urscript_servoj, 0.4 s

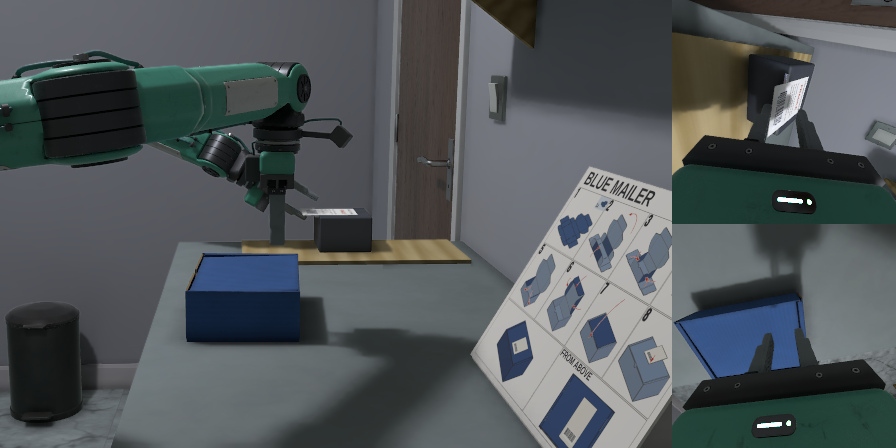R joints 100 23 -92 82 -82 93 63, 652 -78 1011, 0 -1 -100, -6 -100 1, 30. L joints 109 68 -125 97 37 -26 -21, 740 483 958, 86 0 -50, 50 1 86, 36. Torso joints 577. Base. Camera 595 -1290 1255, 11 98 -19, 99 -11 2
servoj([1.7415, 0.3962, -1.6089, 1.4311, -1.4256, 1.6213, 1.0931]) # right
rq_move(185) # right
servoj([1.8949, 1.1895, -2.1766, 1.6861, 0.6437, -0.4603, -0.3670]) # left
rq_move(172) # left
set_torso([0.577])
set_base([0.000, 0.000, 0.0000])

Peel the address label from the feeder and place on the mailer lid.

servoj([1.8956, 1.1819, -2.1766, 1.6762, 0.6517, -0.4591, -0.3717]) # left
set_base([0.000, 0.000, -0.0002])
